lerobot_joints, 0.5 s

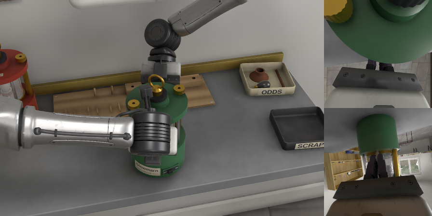R joints 44 15 -109 75 104 -63 -114, 228 -20 107, -72 21 -66, -27 -96 0, 6. L joints -3 24 -95 102 -44 -75 -90, 92 19 111, 59 -16 -79, -25 -97 0, 11. Torso joints 646. Base. Camera -558 140 786, 74 -16 -65, -21 -98 0
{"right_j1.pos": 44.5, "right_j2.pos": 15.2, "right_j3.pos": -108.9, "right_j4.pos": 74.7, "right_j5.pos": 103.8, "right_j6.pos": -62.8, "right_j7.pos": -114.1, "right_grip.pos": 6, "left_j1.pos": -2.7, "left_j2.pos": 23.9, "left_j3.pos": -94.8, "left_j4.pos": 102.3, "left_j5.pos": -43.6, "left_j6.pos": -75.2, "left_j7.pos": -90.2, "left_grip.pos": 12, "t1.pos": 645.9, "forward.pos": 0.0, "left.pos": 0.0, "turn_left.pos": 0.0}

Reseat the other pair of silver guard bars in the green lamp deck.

{"right_j1.pos": 44.6, "right_j2.pos": 15.2, "right_j3.pos": -108.7, "right_j4.pos": 74.4, "right_j5.pos": 104.0, "right_j6.pos": -63.0, "right_j7.pos": -114.4, "right_grip.pos": 23, "left_j1.pos": -2.6, "left_j2.pos": 23.9, "left_j3.pos": -94.8, "left_j4.pos": 102.3, "left_j5.pos": -43.6, "left_j6.pos": -75.2, "left_j7.pos": -90.2, "left_grip.pos": 23, "t1.pos": 645.9, "forward.pos": 0.0, "left.pos": 0.0, "turn_left.pos": 0.0}
